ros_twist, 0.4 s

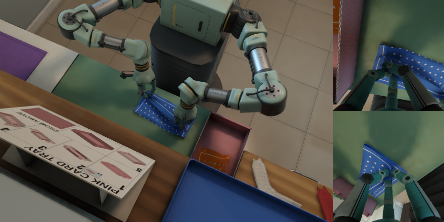R 389 -58 31, 30 27 -91, -95 11 -28, 0, tips 0 -8 148, 4 5 148, -5 3 148. L 455 147 41, 24 4 -97, 70 -70 14, 14, tips 0 -10 141, -19 -7 136, -6 14 142. Base. Camera 877 241 1191, -36 -15 -92, -44 90 3

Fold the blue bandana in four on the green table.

right_twist: {linear: {x: -0.026, y: 0.004, z: -0.011}, angular: {x: 0.00, y: -0.05, z: 0.00}}
right_gripper: {position: 0.042}
right_thumb: {thumb_x: 0.000, thumb_y: 0.000, thumb_z: 0.000}
right_index: {index_x: 0.000, index_y: 0.000, index_z: 0.000}
right_middle: {middle_x: 0.000, middle_y: 0.000, middle_z: 0.000}
left_twist: {linear: {x: -0.056, y: 0.013, z: -0.026}, angular: {x: -0.03, y: -0.23, z: 0.00}}
left_gripper: {position: 0.038}
left_thumb: {thumb_x: 0.000, thumb_y: 0.000, thumb_z: 0.000}
left_index: {index_x: 0.000, index_y: 0.000, index_z: 0.000}
left_middle: {middle_x: 0.000, middle_y: 0.000, middle_z: 0.000}
cmd_vel: {linear: {x: 0.000, y: 0.000}, angular: {z: 0.000}}
